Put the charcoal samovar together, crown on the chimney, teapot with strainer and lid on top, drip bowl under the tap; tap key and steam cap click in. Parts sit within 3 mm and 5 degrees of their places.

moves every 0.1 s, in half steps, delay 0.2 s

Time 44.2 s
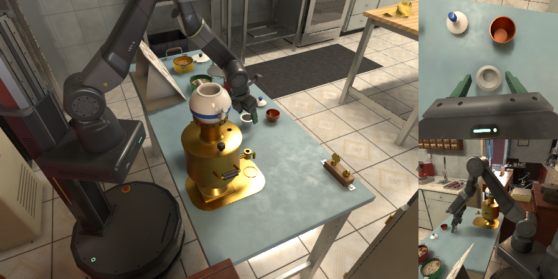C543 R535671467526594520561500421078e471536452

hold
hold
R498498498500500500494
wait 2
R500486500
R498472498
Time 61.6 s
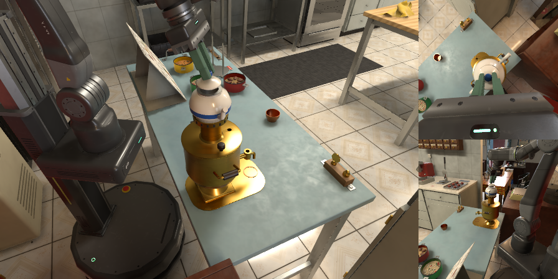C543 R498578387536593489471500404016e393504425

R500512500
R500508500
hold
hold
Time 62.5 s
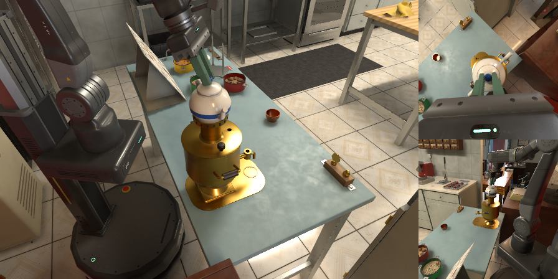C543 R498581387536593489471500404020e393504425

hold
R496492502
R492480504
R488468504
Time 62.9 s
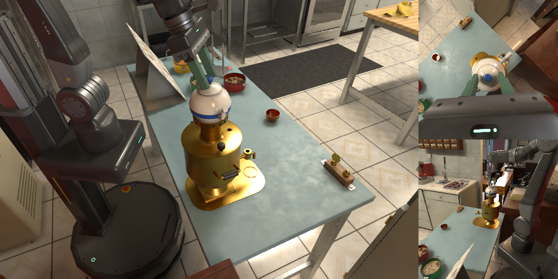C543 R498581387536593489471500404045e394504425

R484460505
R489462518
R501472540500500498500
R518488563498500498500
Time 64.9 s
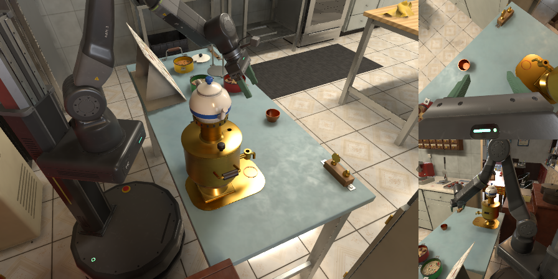C543 R536631454547586483467499406084e443515444

R556592574500506496500
R552586566500506496500
R548578552500504496500
R539560533500502496500
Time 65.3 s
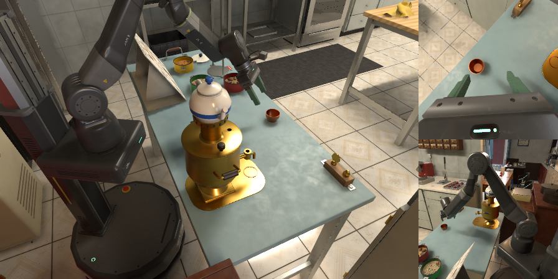C543 R548651470548585479461499408084e461531459

R526540515
R514520504
hold
hold
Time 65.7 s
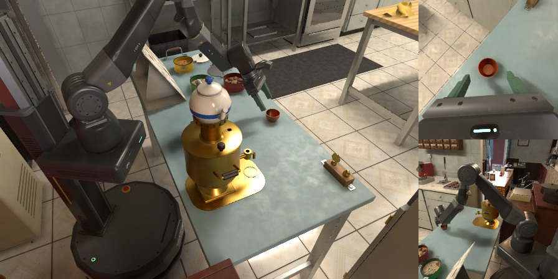C543 R555663477549584478460500408084e471544467

hold
hold
hold
R498498496
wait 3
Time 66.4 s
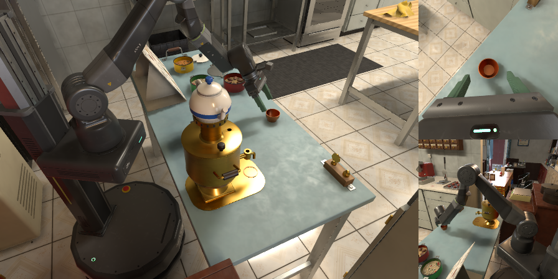C543 R556664477549584478460500408084e472545467

R502506496
R508516494
R514526490500500498500
R520532489
R520534489
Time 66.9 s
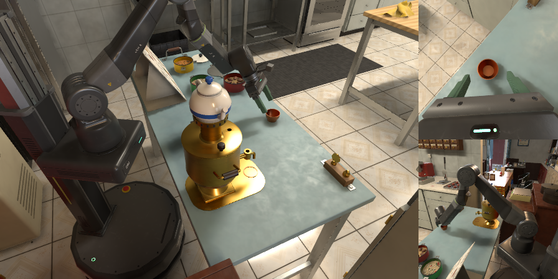C543 R557665476549584478460500408084e473546467

R518534489
R514526490
R510518492
R504508496
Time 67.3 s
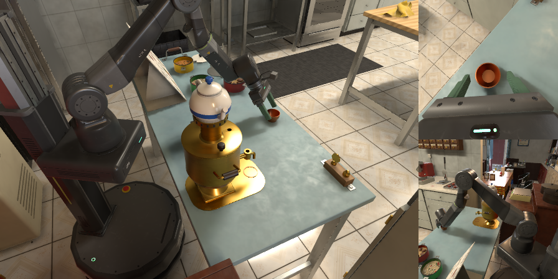C543 R562673474550584478460500408084e479553467

hold
hold
R500498498500500500463
hold
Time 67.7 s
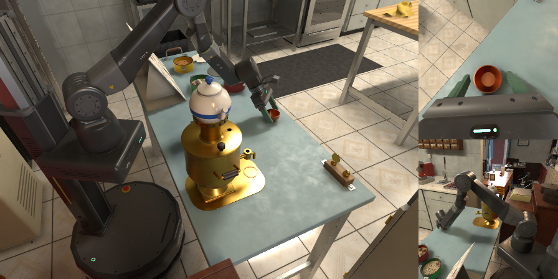C543 R563676474550584478460500408084e481555467

hold
hold
hold
hold
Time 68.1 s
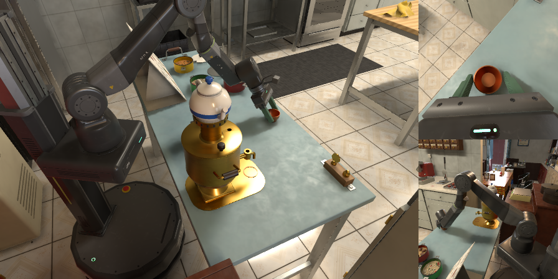C543 R563676473550584478460500408060e481555467

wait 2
R498486500
R496474498500502500500
R494462492500516500500
R491456484500534500500
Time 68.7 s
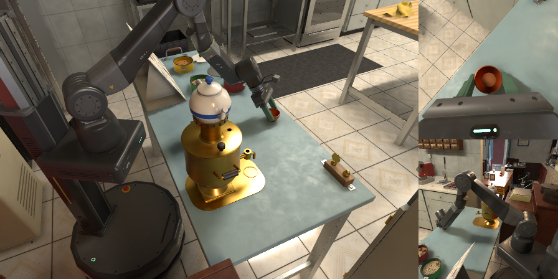C543 R563674474550584478460500408058e480555467

R485454469500548500500
R480456451500554500500
R474466431498558500500
R471476415498560500500
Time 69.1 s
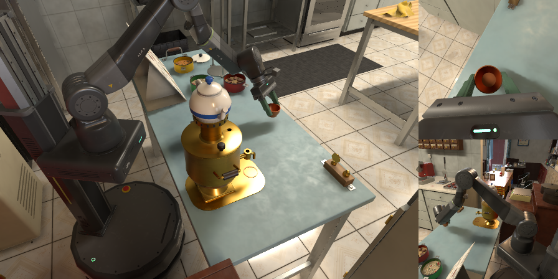C543 R561665469542584466436500423058e477551467

R465488403500560500500
R463496395500560500500
R463502393498560500500
R465508395498560500500
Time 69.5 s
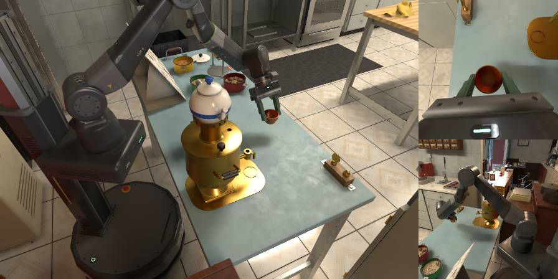C543 R555661450523584451409500458058e478548463

R469514399500560500500
R475516403500558500500
R477520409500558500500
R477524413500560500500
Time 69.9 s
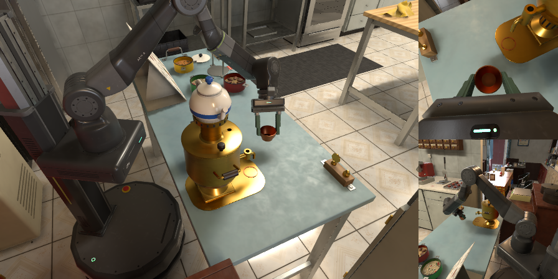C543 R548664428499584446400500502058e483550453

R475522419498558500500
R470520429498554500500
R464512447500542500500
R459508465500528500500
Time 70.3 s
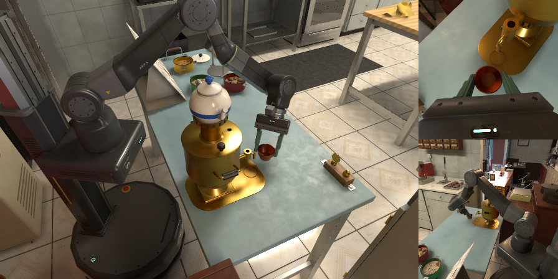C543 R543669409476584451410500544058e490556442

R455502475500514500500
R455500479
R461500483
R470500489
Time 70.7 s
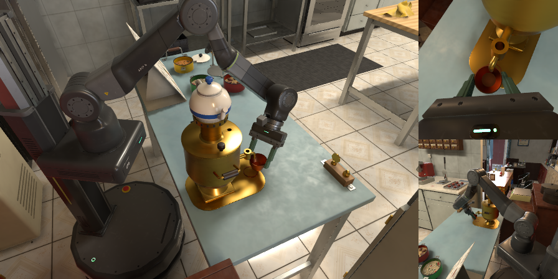C543 R534671402467584456420500560058e491556435

R484500493
R494498498
hold
hold
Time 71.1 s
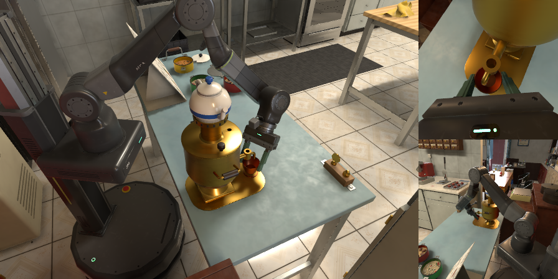C543 R529671399467584456420500560058e489553434

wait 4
R500504498
R502508498
R500512498
R498514500
R498514500
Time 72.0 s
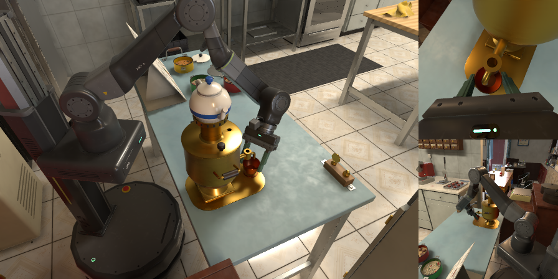C543 R530672399467584456420500560058e490553433

R500510500
hold
hold
R498504500500500500526
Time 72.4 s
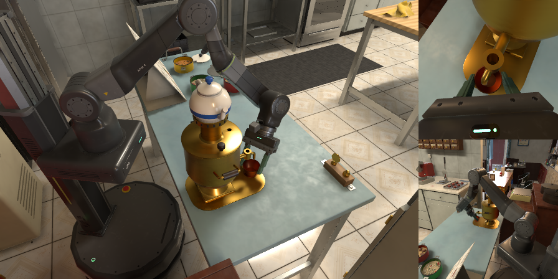C543 R530675399467583456420500560058e491555434

hold
hold
R498502498
hold
hold
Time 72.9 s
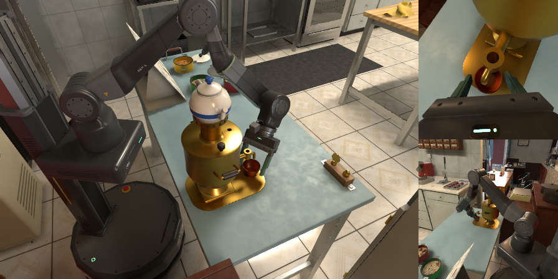C543 R530676399467583456420500560084e491556434

R500492504
R506482510
R511466516
R517450525
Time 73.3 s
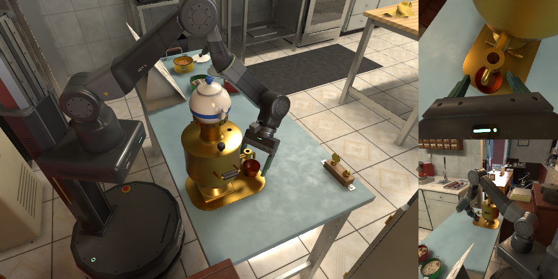C543 R530675400467583456420500560084e491555434

R521438527500496500500
R523430525500486500500
R530424515502472498500
R538422499502456498500
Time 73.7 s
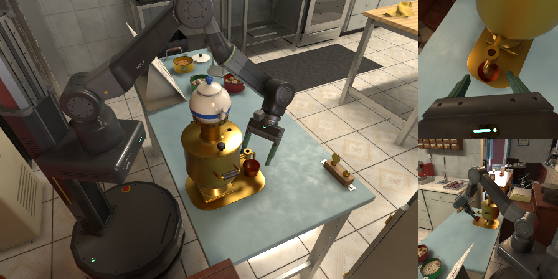C543 R534665404467583455419500559084e488551436

R548434486502444500468
R561456476502438500500
R569484470502438500500
R573506470502438498500
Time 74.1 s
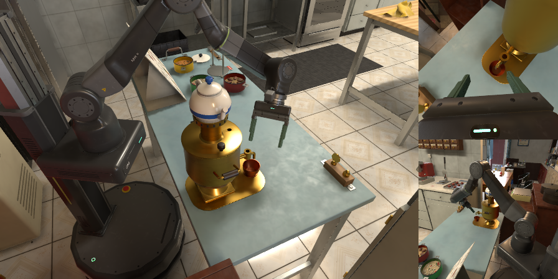C543 R542649405483584449405500531084e481542437

R567526478504438498500
R554542490504438500500
R542550499502440500500
R534552505502442498500
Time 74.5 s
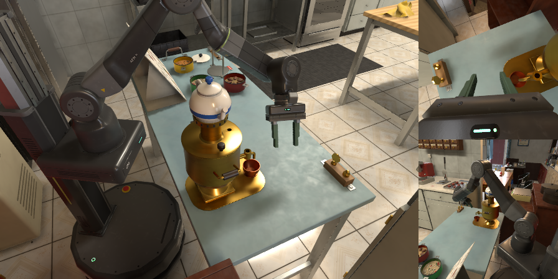C543 R558650400507585449401499485052e482543434

R524544507502452498500
R514532504502466500500
R506518502502482500500
hold
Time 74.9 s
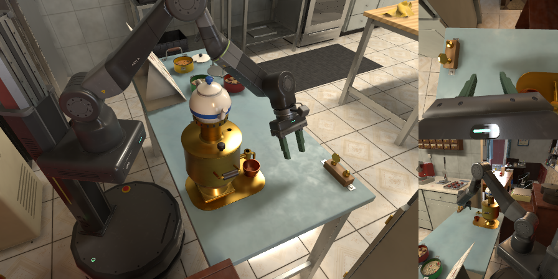C543 R566660400527586457416499446052e485546431

hold
hold
R498494500
R498484500e500486500
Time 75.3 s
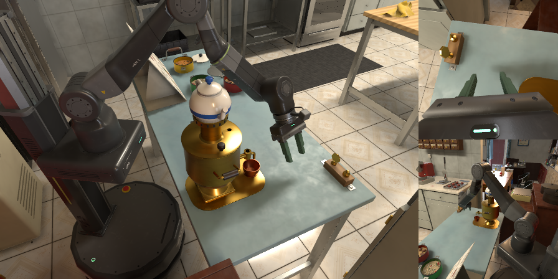C543 R567663401530586460420500440052e485547431

R498468500500498500500e502470500
R498454500e500458500
R498446500e496454500
R498452500e498458500
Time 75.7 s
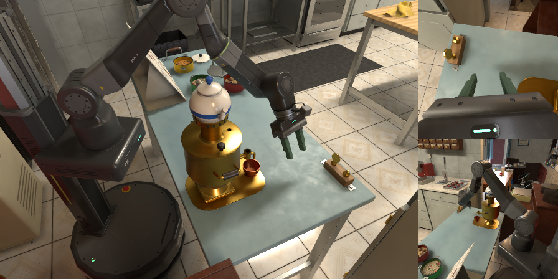C543 R567658401530586460421500439052e485543431

R498460500e502462500
R498460500e502460500
R498456500e500458500
R498458500e502460500
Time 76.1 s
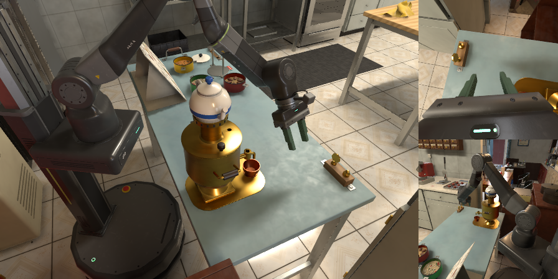C543 R567648401530586460421500439052e485534431

R498462498e504462500
R498472498e506470498
hold
hold
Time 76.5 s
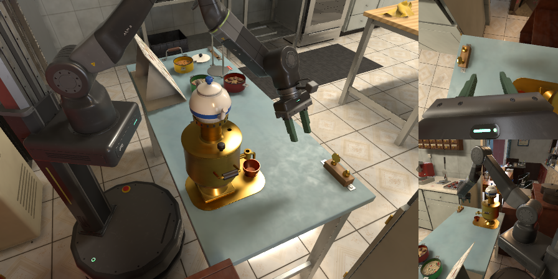C543 R567639401530586460421500439052e485524431

hold
hold
R498496500
hold
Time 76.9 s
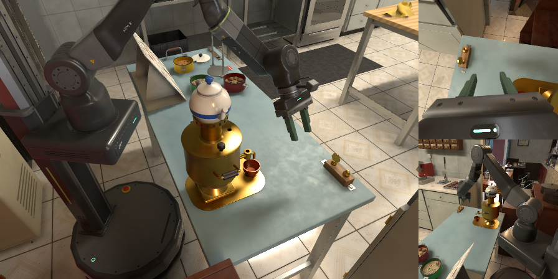C543 R567639401530586460421500439052e485523430

R500496504500490500500
R504496506502478500500
R514498502502462500500
R528506497502448500500
R544516489502444502500
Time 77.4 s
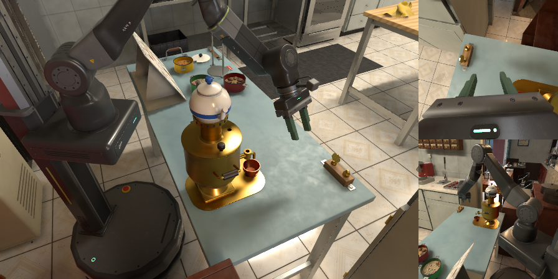C543 R568638402535587464428500430052e484522429

R557524482502446502500
R562528486502446502500
R560532494500446502500
R558532502500444502500
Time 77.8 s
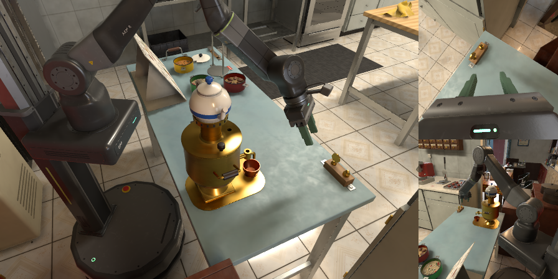C543 R577642399544588480458500409052e488526425

R558534506500440502500
R552534510500438502500
R534534509500440502500
R518526509502448500500
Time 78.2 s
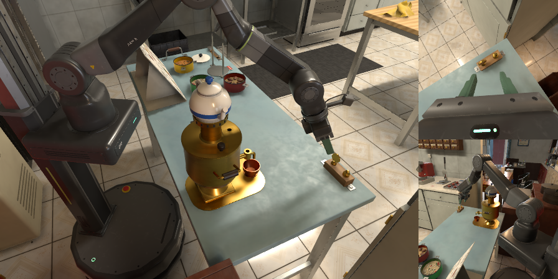C543 R591649399547588499498500400052e495537419

R508518504502466500500
R502512502500482500500
hold
R498500500
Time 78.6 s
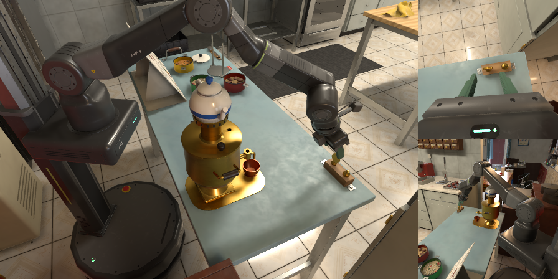C543 R596656401543589516534501406052e499548414

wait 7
R498498502
hold
hold
hold
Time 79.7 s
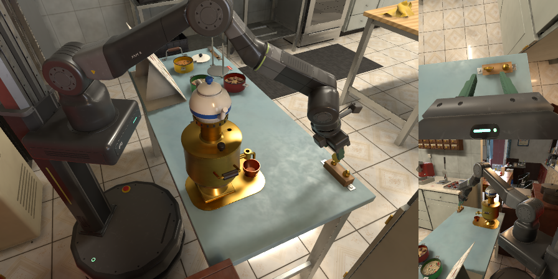C543 R596657401542589517537501407052e500549413

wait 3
R502506502
R508516502
R514530504498498500500
R518538507
R520540509
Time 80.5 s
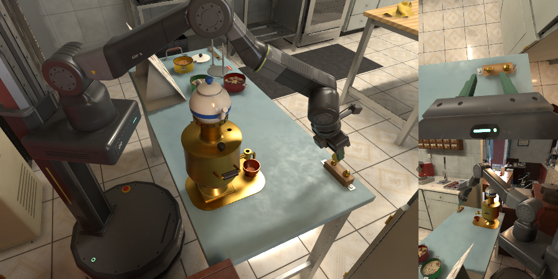C543 R597659401542589517537501407052e500551414

R518536509500500500500
R512530506
R508522504
R504510502
